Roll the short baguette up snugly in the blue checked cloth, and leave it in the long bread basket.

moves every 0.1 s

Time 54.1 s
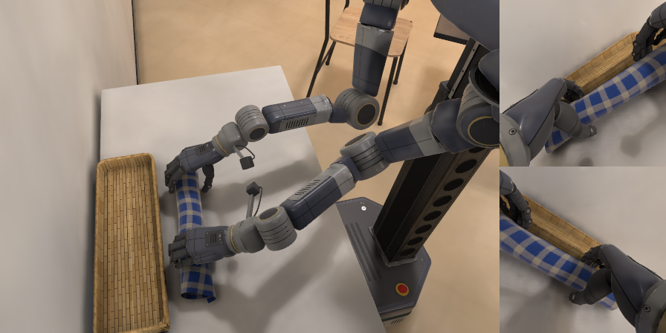C553 R459718400470593479408466480070t515504624i521590626m504588626r487590622l473591609e569693447 L466718356465593511594534509070t515496625i521411625m504411625r487411622l473415609e566687402

R498501500t500505500i500496500m500495500r500496500l500495501 L497501500t500497500i500505500m500505500r500505500l500504500
R497499499i500496500m500495500r500496500l499496500 L496499500t500497500m500505500r500505500l500504500
R496499500t500504500i500496500m500495500r500496500l499498500 L497499500t500497500i500505500m500505500r500505500l500504500
Rt500504500i500496500m500495500r500496500l499502499 L498499500t500497500i500505500m500505500r500505500l500504500
R500499500t500504500i500496500m500495500r500495500l499503498 Lt500497500i500505500m500505500r500505500l500504500
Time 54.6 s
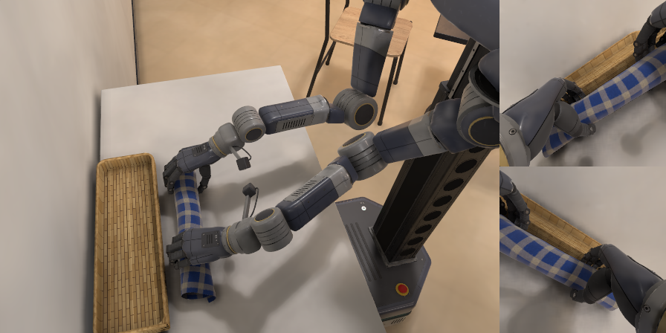C553 R457718400470593479408466480057t515510624i521584626m504581626r487584622l473582611e567692446 L464718356465593511594534509059t515492625i521419625m504418625r488418622l473421609e564686401

Rt500504500i500496500m500494500r500495500l499504498 Lt500496500i500505500m500505500r500505500l500504500
Rt500504500i500495500m500494500r500495500l499508498 Li500505500m500505500r500505500l500504500
Rt500505500i500495500m500494500r500495500 Lt500496500i500505500m500505500r500505500l500504500
Ri500495500m500494499r500495500 Li500505500m500505500r500505500l500504500
Ri500495500m500493499r500494500 Lt500495500i500505500m500505500r500505500l500504500
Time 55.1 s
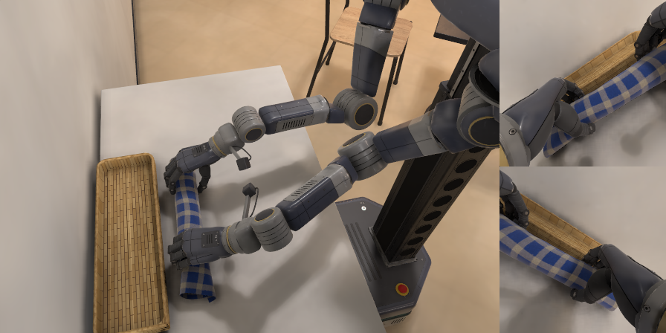C553 R457718400470593479408466480052t515510625i521578626m504576626r487576622l472590609e567692446 L464718356465593511594534509052t515491625i521424626m504425626r488426622l472427609e564686401

Rt500501500i500494500m500496499r500494500 Li500506500m500505500r500505500l500504500
Rt500501500i500494500m500498499r500494500 Lt500500499i500506500m500506500r500505500l500505500
Rt500501500i500494500r500494499 Li500507500r500505500l500505500
Rt500501500i500493500r500493499 Lt500499500i500508499m500506499r500505500l500505500
Rt500501500i500493499r500493499 Li500508499m500507499r500505500l500506500
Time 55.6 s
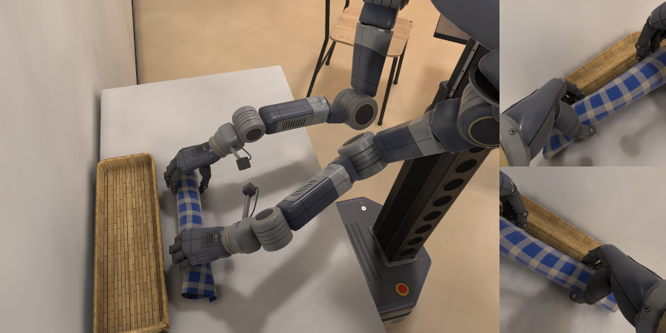C553 R457718400470593478408466480053t515506624i521572626m504574625r487570622l472590609e567692446 L464718356465593511593534509051t515496624i521429626m504431626r488433622l472434610e564686401

Ri500492499 Li500508499r500505500l500506500
Rt500502500i500492499r500494500 Lt500496500i500502499m500506499r500506500l500506500
Ri500498499r500497500 Lt500496500m500506499r500506500l500506500
Rt500508500i499496499m500499500r501499499 Lm500503500r500506499l501507500
Rt500513500i499494498m500497499 Lt500491501i500504500m500502499r500502499l501496499
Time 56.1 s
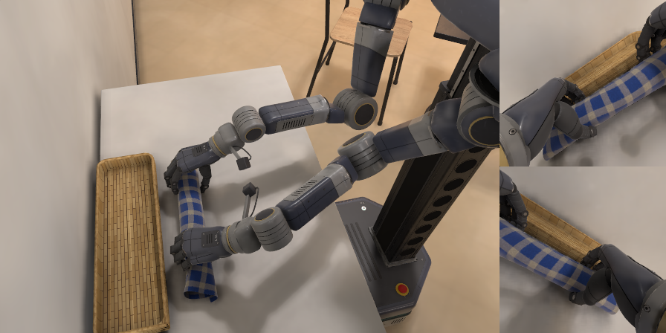C553 R457718400470593479408466480053t515504624i521571626m504574625r487568622l472590609e567692446 L464718356465593511594534509052t516498624i521430625m504433626r487438623l472443610e564686401

Rt500516500i499492498 Lt500487500i500506499m500503498
Lt500483500i500508499m500504498
Rm500499500r500497500 Lr501503499l500498500
hold
Ll500501500
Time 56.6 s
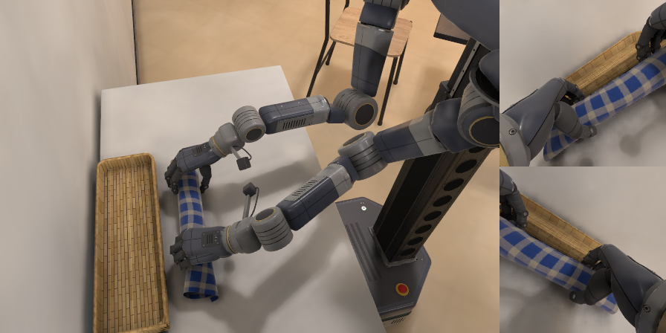C553 R457718400471593479408466480051t515505624i521571626m504572625r487569622l472590609e567692446 L464718356465593511594534509051t516497624i521431626m504432626r488437622l473436609e564686401

R500496501 L500497500t500483500r500503499
R500490501 L500491500
R499480500 L500481500
R499471500 L499472500e489490505
R498470501 L498470500
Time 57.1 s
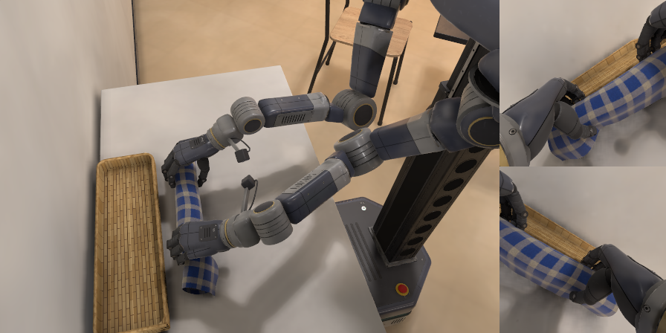C553 R456709400470593479408466480051t515505624i521571626m504572625r487569622l472590609e566691444 L463709356465593511594534509051t516497624i521431626m504432626r487437622l473437609e562684402

R496474501 L497474500
R497483500 L497483500
Li499509498
R501498500
L501499500m501505498
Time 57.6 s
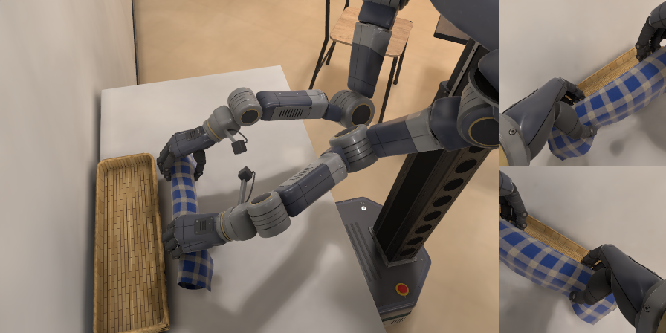C553 R455703399471593479408466480051t515505624i521571626m504572625r487569622l472590609e564689441 L462703356465593511594534509051t516497624i521431626m504432626r487437622l473437609e558681403

hold
R501499501
hold
hold
hold
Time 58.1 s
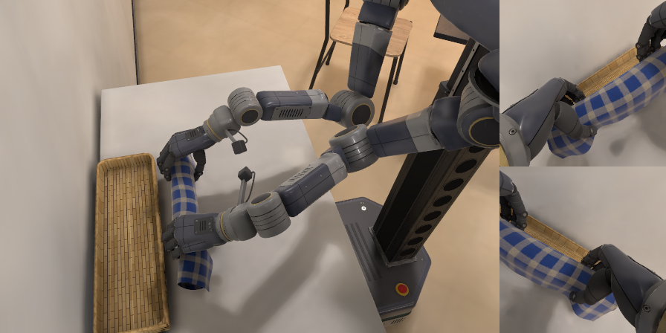C553 R455703399470593479408466480051t515505624i521571626m504572625r487569622l472590609e564689441 L462703356465593511594534509051t516497624i521431626m504432626r487437622l473437609e558681403

hold
hold
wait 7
R500498500 L500498500
R495495499499500501500 L496495498500499501500
R488492496499499502500 L489491496500497501500
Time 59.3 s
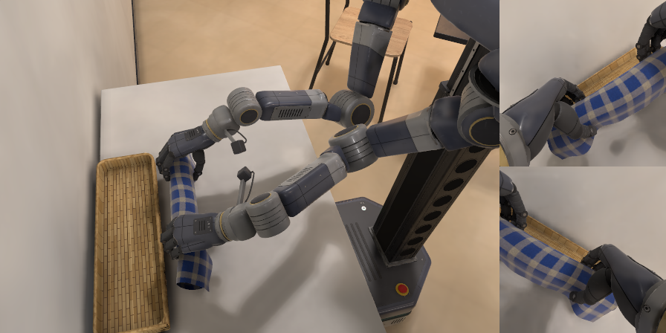C553 R454703399470593478408466480051t515505624i521571626m504572625r487569622l472590609e563689441 L461702356464593511593535510051t516497624i521431626m504432626r487436622l473437609e557681402

R476488493499498502500 L478488493500496502500
R466486490499497502500 L467486490500497503500
R459489489499498502500e465474486 L460490489500497502500e472476486
R456494490499499502500e463471489 L457495490499498502500e473475482
R457501491500500503500 L459502491499499503500e477479477
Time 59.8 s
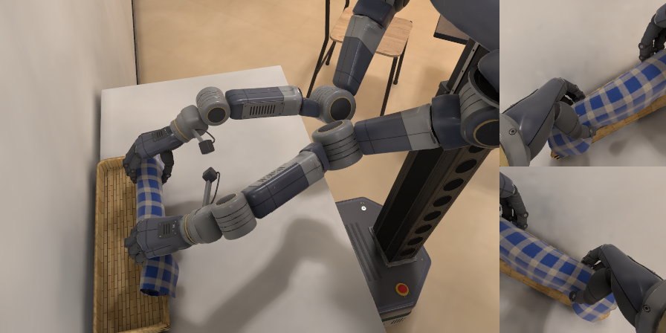C553 R434698393468592476410463477051t516505624i521572626m504572625r487569622l472590609e547677435 L442698350461592509592537514051t514497624i521431626m504432626r487436622l473437609e545670396

R461508492500500503500 L463509493499499503500
R467515494499500503500 L470516494500499503500
R474520496498501503500 L478521496500499503500
R485522498 L487522498
R494521500r500496499 L496521500
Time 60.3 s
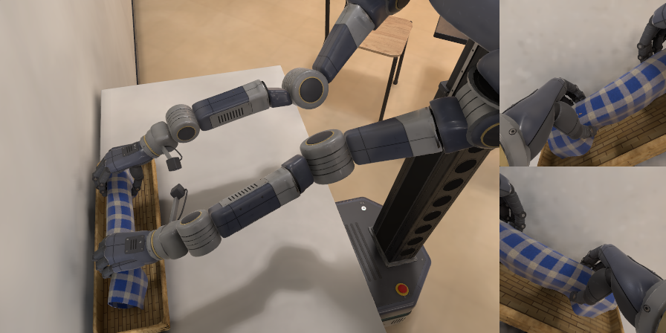C553 R417707390464590475412459478051t514505624i521571625m504572625r487569623l472590609e531666438 L426707347458590509590541515051t515497624i521431626m504432626r487436622l473437609e539664383

R503517501 L504517501
R508513502 L509514502
R511510503500500501500 L511511503500500501500
R512507504 L510508503
R510504504 L508505503m500505499
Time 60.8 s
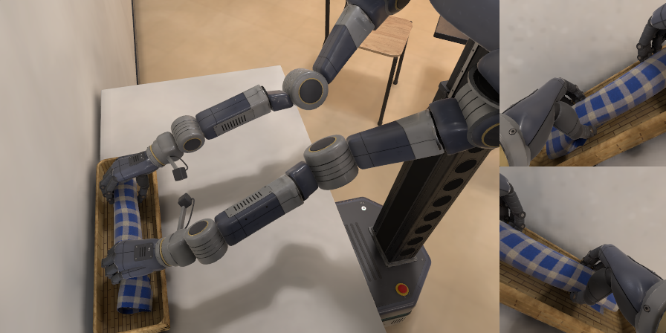C553 R419715390464590475412458478051t514505624i521571625m504572625r487569623l472590609e533669439 L429715347456590508589542515051t515497624i521431626m504433625r487437622l473437609e541668383

R506503503 L506503502i500508498
R504502502t501511500i500498500m500503501r500502499 L504502501t500487500i500501499m500499499r500496500l500495501
R502502502t501504501i500509501m500511501r500513500l500501500 L502502501t500493500i500489500m500487500r500485501l498481502
Rt501499500i500517500m500516500r500519499 Lt500498500i500481500m500481500r500479500l498477501
Ri500516499m500513500r500516499 Lt500502500i500483499m500482499r501484500l500482499
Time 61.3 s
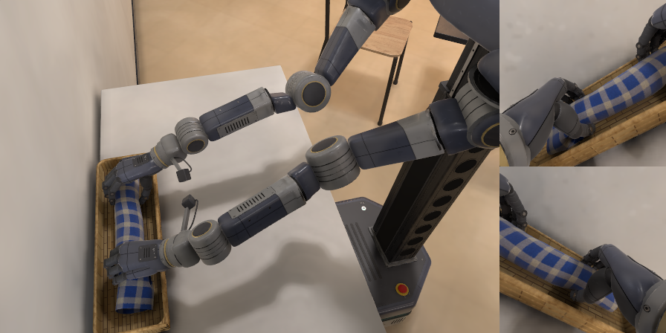C553 R421717390464590475412458478058t515508625i521580626m504582626r487581622l472590609e534671439 L430717348456590508589542515057t515493624i521420626m504421626r487423623l471420611e542670384

R502499501t500496500r500509499 Lm500489499r500488499l502492498
Rt500498500i500503500m500503500 Li500497500m500496500r500493499l501495498
hold
hold
hold
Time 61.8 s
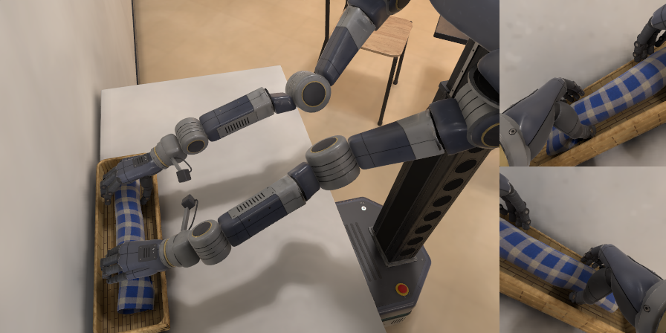C553 R421717390464590475412458478070t515504625i521589626m504590625r487589621l472590609e534671439 L430717348456590508589542515071t515496624i521410626m504411626r487410622l473413610e542670384

R502498502
R503497503 L502498501
hold
hold
hold
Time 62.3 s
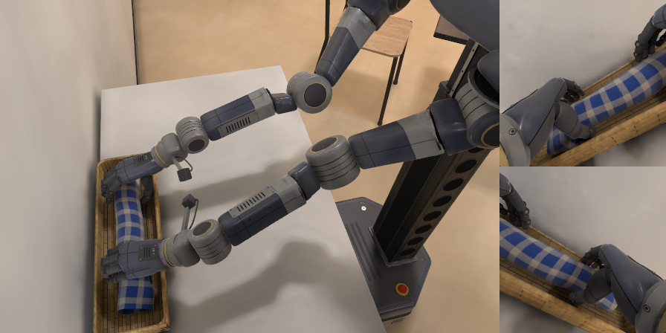C553 R421716391464590475412458478070t515504625i521589626m504590625r487589621l472590609e535671439 L430716348456590508589542515071t515496624i521410626m504411626r487410622l473413610e542670384

R501493501 L501493501
R502485502 L502485501
R504475502 L504475501e497493509
R507468503 L507468501
R513467508 L514466500
